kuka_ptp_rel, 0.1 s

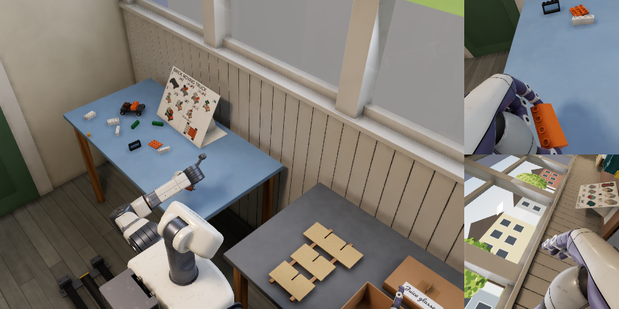R joints 1 28 22 137 -26 -52 141, 480 -470 367, 93 -1 36, -2 -100 1, 96, tips 15 -12 123, 21 106 124, 4 106 125, -13 107 122, -28 104 102. L joints 9 58 -1 104 17 -107 117, 465 588 62, 32 12 -94, 35 -94 0, 39, tips 15 -10 125, 15 -83 126, 7 -44 69, -10 -40 61, -21 -39 55. Torso joints 579. Base. Camera -283 -590 1410, 50 57 -65, 74 -67 -2

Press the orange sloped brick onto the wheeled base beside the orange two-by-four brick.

L: PTP_REL {A1 0.77, A2 0.29, A3 0.28, A4 0.32, A5 0.31, A6 -0.95, A7 -0.60}
L: GRIP(24.0)
